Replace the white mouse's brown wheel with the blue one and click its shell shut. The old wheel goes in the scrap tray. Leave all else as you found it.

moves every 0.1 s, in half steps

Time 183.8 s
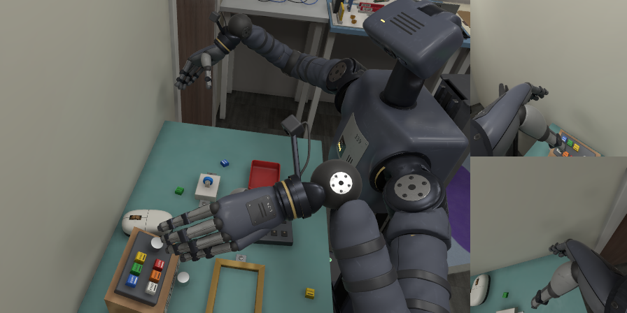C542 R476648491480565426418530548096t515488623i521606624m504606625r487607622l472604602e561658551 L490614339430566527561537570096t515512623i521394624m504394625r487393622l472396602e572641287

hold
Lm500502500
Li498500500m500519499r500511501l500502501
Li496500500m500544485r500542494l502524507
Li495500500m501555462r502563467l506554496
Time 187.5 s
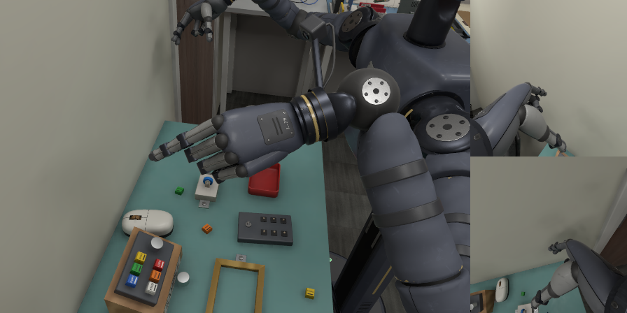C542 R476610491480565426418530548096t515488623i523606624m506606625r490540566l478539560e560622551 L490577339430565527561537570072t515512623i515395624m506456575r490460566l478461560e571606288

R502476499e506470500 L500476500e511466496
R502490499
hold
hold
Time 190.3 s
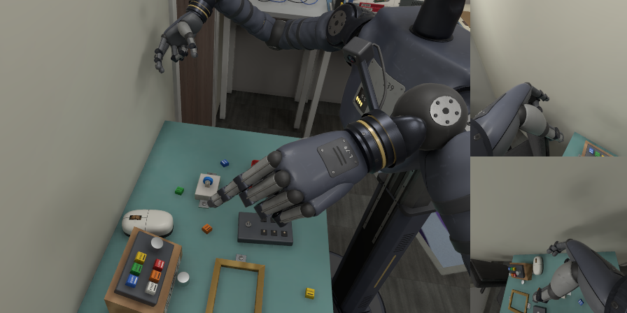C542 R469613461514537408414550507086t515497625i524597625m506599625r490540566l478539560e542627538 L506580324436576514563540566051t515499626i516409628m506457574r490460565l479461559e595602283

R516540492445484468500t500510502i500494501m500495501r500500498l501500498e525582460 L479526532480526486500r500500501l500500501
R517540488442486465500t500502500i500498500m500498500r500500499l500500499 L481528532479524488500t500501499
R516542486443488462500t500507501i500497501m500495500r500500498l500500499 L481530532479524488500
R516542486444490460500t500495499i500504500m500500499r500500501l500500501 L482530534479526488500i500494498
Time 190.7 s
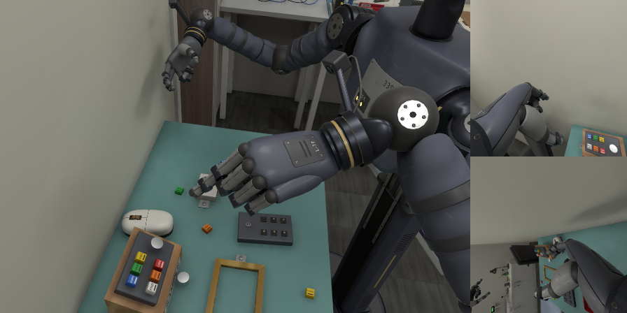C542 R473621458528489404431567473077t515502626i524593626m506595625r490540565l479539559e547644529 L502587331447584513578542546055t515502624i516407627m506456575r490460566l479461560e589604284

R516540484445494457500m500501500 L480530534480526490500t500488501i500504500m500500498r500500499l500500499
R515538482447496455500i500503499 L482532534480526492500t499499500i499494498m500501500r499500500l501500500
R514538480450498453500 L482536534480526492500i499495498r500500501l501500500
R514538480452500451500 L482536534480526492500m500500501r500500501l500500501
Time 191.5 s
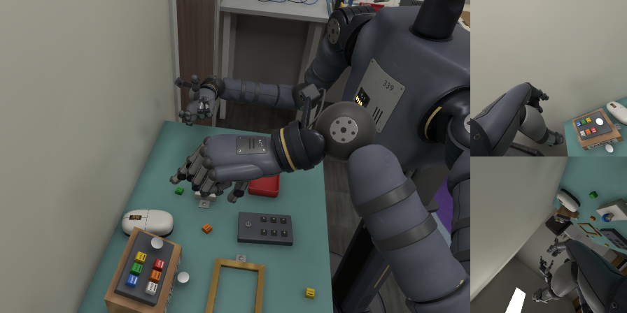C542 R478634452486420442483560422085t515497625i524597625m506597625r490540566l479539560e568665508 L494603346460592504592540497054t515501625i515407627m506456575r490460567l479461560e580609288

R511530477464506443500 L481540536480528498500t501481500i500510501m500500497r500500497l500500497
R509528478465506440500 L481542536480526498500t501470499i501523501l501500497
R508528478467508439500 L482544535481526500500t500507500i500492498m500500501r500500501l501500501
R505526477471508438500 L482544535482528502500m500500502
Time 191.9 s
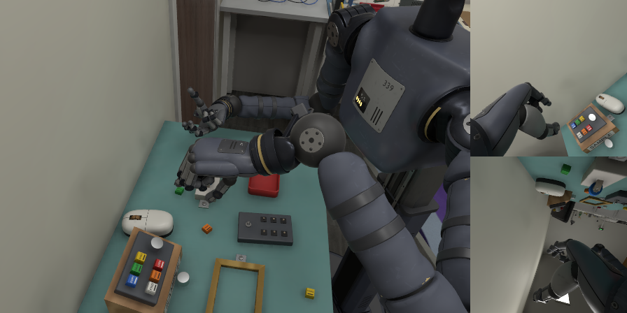C542 R478641447447423465502541409085t515497625i524597625m506597625r490540566l479539560e582668501 L489613353461592498589537473035t515487626i515419629m506457573r490460565l479461559e575612291

R505526477473508437500 L482544535482528502500t500499500i499499497
R503524478474508435500 L482546535480528503500t500489499
R499522477478508434500 L483548537480528505500t500496499i500504497
R495520479479508433500 L483550537480528505500t500513499i500486498
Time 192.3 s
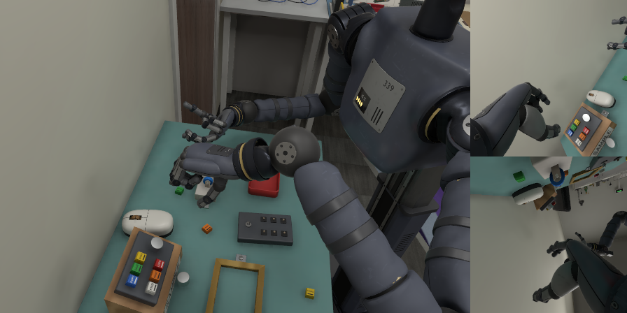C542 R477647443413454481511519403085t515497625i524597625m506597625r490540566l479539560e590666505 L485623361458591492580532449033t515487625i515420626m506456574r490460566l479461560e572616294

R493520479481508432500 L481550538480528505500t500517499i500483499
R490518478484508434500 L481550536483528506500
R486518477486508433500 L481552536484528508500t500505500e487512513
R483522480487508430500 L482554535482528508500
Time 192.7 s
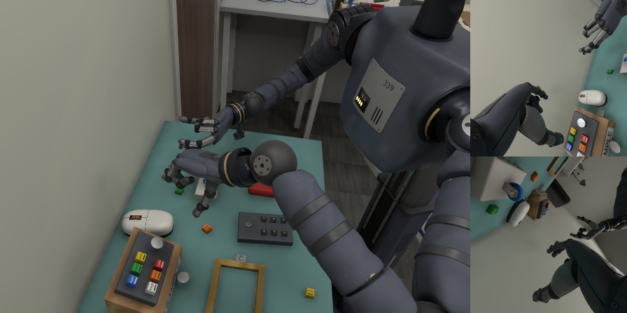C542 R474652438401500490510502401085t515497625i524597625m506597625r490540566l479539560e569651529 L481634369452587489565527429055t515501624i515405625m506456574r490460566l479461560e569620297

R481526481491508429500 L482556535482528510500
R478524480493506429500 L484558533482526510500
R477522480495506428500 L484556535483526512500
R474522479495506428500 L484556535483528512500
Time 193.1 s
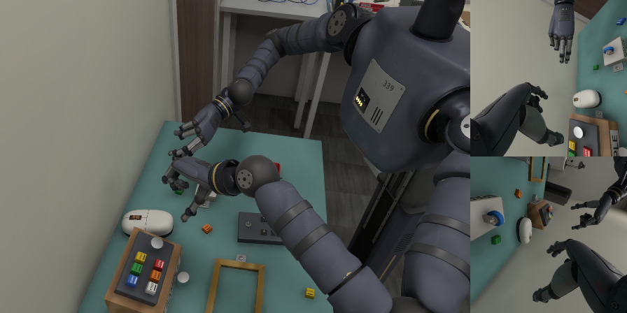C542 R469660434414550494502493400085t515497625i524597625m506597625r490540566l479539560e542632535 L477647377443581488547521414055t515501625i515405625m506456574r490460566l479461560e566624301

R471522476495504428500 L483560537483528512500
R468522473497504429500e423466460 L482562535484526514500
R465522472497502429500e428476450 L482562535484526514500
R463522470497502429500e431484441 L484562533484526516500
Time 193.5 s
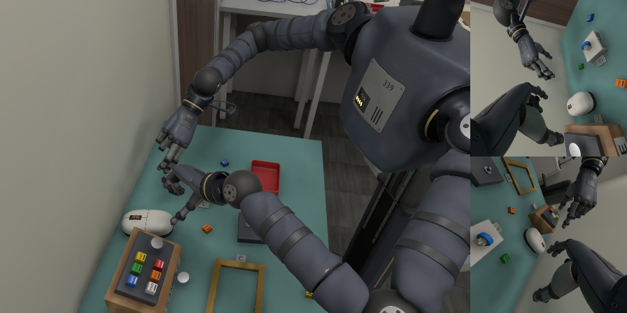C542 R463667429451587496495492400085t515497625i524597625m506597625r490540566l479539560e525624526 L472660385433573491527512404055t515501625i515405625m506456574r490460566l479461560e562627305

R463520472498502433500 L484562535484526516500
R466522474498500439500 L484564535484524516500
R470518479498500450500 L485560530486522515500
R475514483499500460500 L488554527490520514500
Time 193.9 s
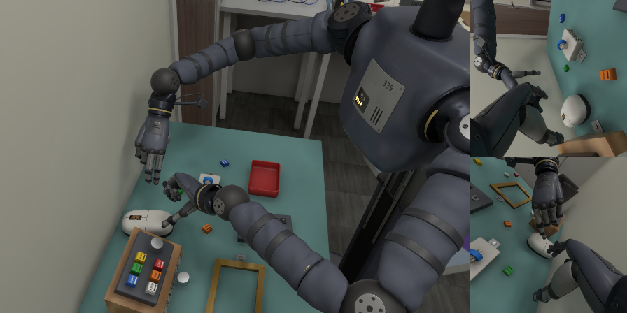C542 R457672423491600495492495400085t515497625i524597625m506597625r490540566l479539560e513624511 L468674392423564496508503400055t515501625i515405625m506456574r490460566l479461560e558631310

R484510489499500473500 L492538522491514511500
R491508492501500483500 L496524514494510508500
R495504497501502491500 L498510507
hold
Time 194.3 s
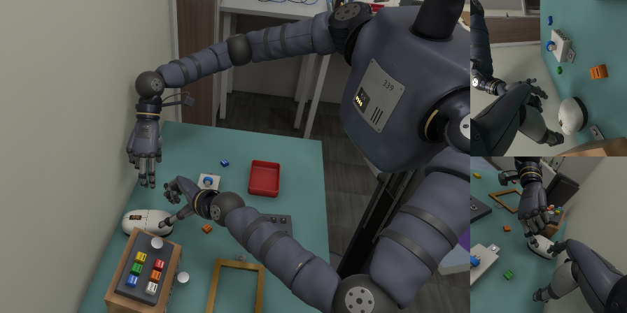C542 R455673422503600496491496400085t515497625i524597625m506597625r490540566l479539560e509625504 L467678395420560499502500400055t515501625i515405625m506456574r490460566l479461560e556632313

R500500500500500500500 L500500500
hold
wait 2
L489506499
L474516498
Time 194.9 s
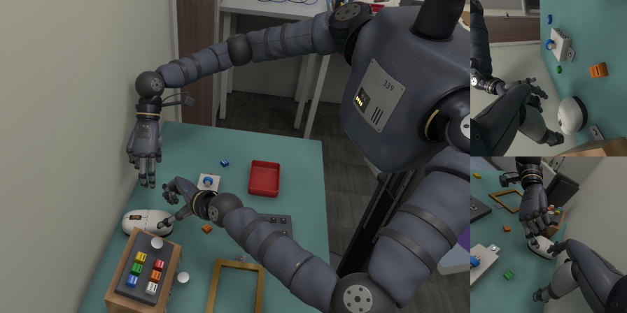C542 R456673422503600496491496400085t515497625i524597625m506597625r490540566l479539560e509625503 L465679395420560499502500400055t515501625i515405625m506456574r490460566l479461560e555631314

L461526496
L456530496
L465534495
L477534495i500502500
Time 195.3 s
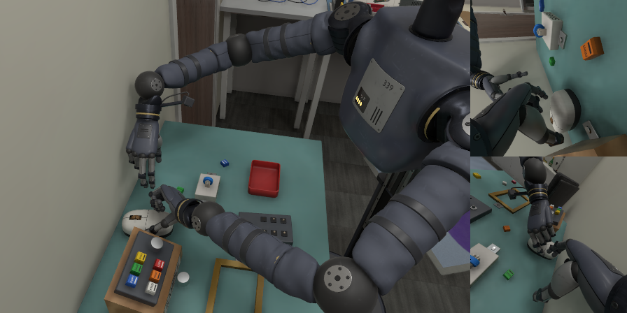C542 R455673422503600496491496400085t515497625i524597625m506597625r490540566l479539560e509625504 L457686394420560499502500400055t515501625i515405625m506456574r490460566l479461560e549628318

L489528498t500495501i500506501m500500499r500500499l500500499
L496522499t500497500i500504500m500500501l500500499
L497514499t500497500i500505500m500500501l499500500
L500508500t500498500i500504500l500500501
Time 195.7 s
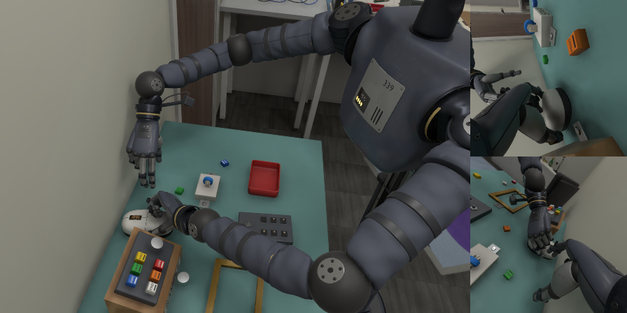C542 R456673422503600496491496400085t515497625i524597625m506597625r490540566l479539560e509625504 L456691393420560499502500400048t515497625i515411625m506456575r490460566l478461559e547628321

Lt500497500i500505500r500500501
Li500505500l501500500
Lt500501500i501501500m500500499
Lt500489500i501512500m500500498r500500498l500500498
Lt501475499i502524498m500500497r500500497l500500497
Lt501467496i502531495m500500497r500500497l501500497
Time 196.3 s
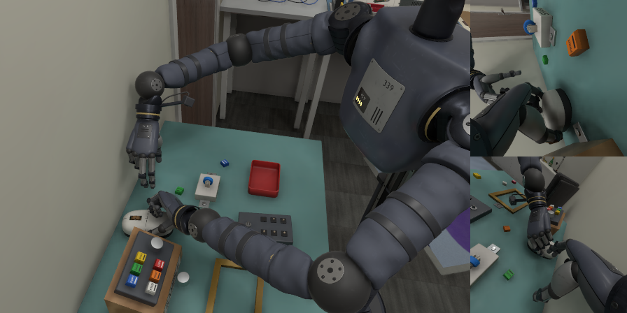C542 R456673422503600496491496400085t515497625i524597625m506597625r490540566l479539560e509625503 L456691394420560499502500400044t515495625i515415626m506456572r490460564l479461558e547628321

Lm500500497r500500497l501499497
Lt502466495i503532494m500500497r500500497
Lm500500497r500500497l500500498
L506500504500502500500m500500497r500500497l500500498
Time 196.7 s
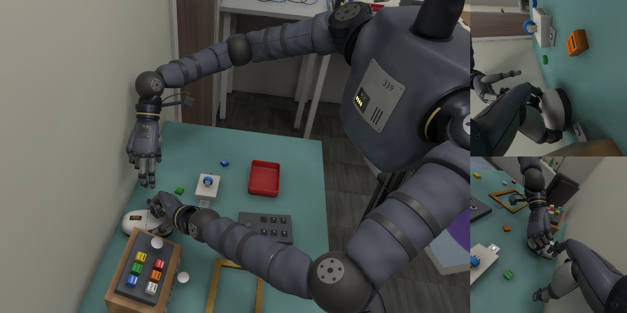C542 R456673422503600496491496400085t515497625i524597625m506597625r490540566l479539560e509625503 L456691394420560499502500400043t515494625i515415625m506456569r490460561l479460555e547628321

L511500509500506500500
L515500512500508500500t502467496m500500497r500499497l500499498
R501500497 L515500514500508500500
R499502484 L515500514500508500500m500500497l500499498
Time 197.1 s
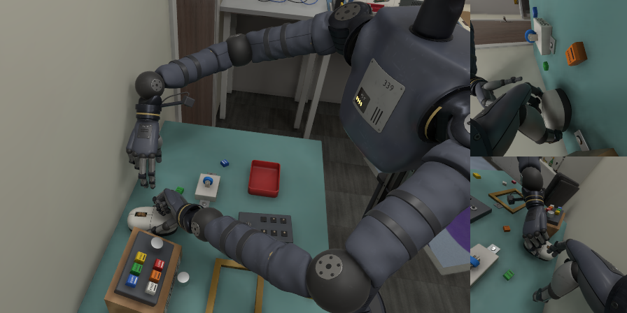C542 R456673421503600496491496400085t515497625i524597625m506597625r490540566l479539560e509625503 L459691397420560503496500400044t515495625i515415625m506456565r490459558l479459552e546626321

R497504465 L515500514500508500500r500499499
R494506445 L514500510500506500500
R491508429 L511500509500504500500m500499499r499499499l500499499
R491514425
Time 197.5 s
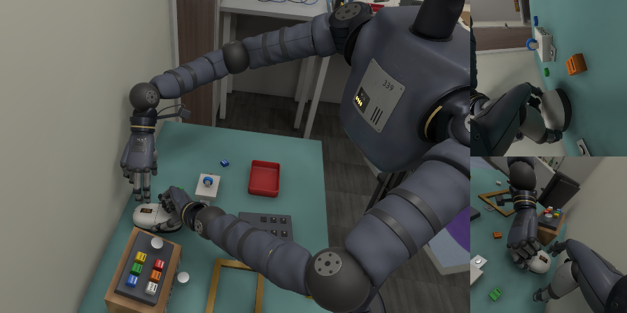C542 R454675409503600496491496400085t515497625i524597625m506597625r490540566l479539560e506626494 L462691399420560506492500400044t515495625i515415625m506456563r490458557l478458551e546625320

R492524431
R495542453 Lr500498499
R498556475
R499562492e508518478
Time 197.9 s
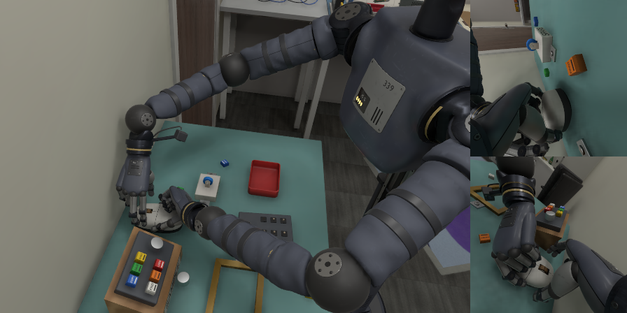C542 R453685399504600496491496400085t515497625i524597625m506597625r490540566l479539560e506629482 L462691399420560506492500400044t515495625i515415625m506455563r490457556l478458551e546625320

R499558498t500502500i500498500m500498500e508518485
R500546500t500504501i500497501r500500499e506516487
R502532499t500501500i500496500m500497500r500501500
R500516500t500502499i500495500m500495500r500501500
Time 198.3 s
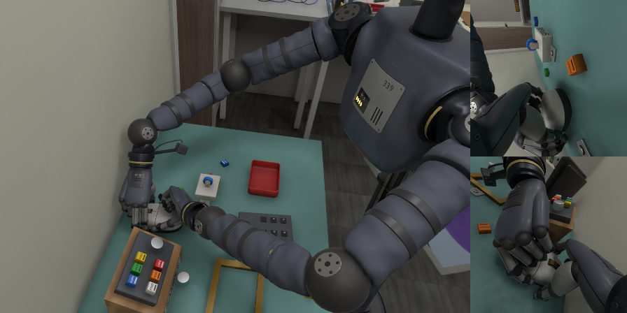C542 R453694399503600496491496400079t515499625i524593626m506594625r490540566l479539560e507632479 L462691399420560506492500400044t515495625i515415625m506455563r490457556l478458551e546625320

Rr500500501
R501502502t499503500i500496500m500495500
Rt500506500i500495500m500495500
Rm500495500
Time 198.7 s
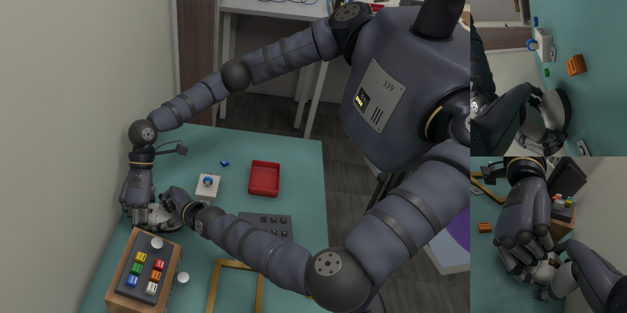C542 R453694400503600496491496400071t515502624i524589625m506587625r490540567l479539560e507633479 L462691399420560506492500400044t515495625i515415625m506455563r490457556l478458551e546625320

Rt500505500i500501500m500495500r500500499
Rt500506500m500495500
Rm500499500
Rt500506500
Rt500506500
Rt500506500
Rt500506500
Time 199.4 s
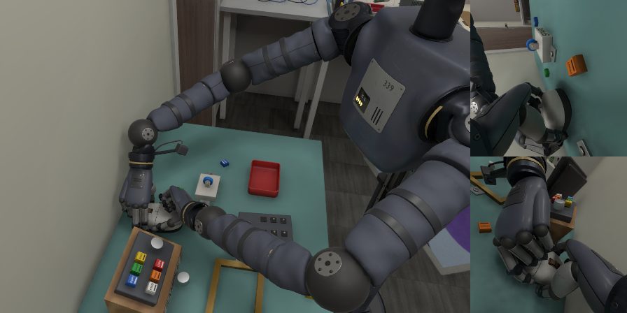C542 R453694400503600496491496400064t515509624i524590625m506586626r490540566l479539560e507633479 L462691399420560506492500400044t515495625i515415625m506455563r490457556l478458551e545625320

Rt500503500i500499500
Rt500514499i499493500m500493498r500500499l500500499
R499504498t501526497i499487500m500486497r500500497l501500497
Rt502533494i499484500m500483497
Rr500500497l501501497
R500508500t502534493i499484499m500483497r500500497l501500497 L499498498502500499500
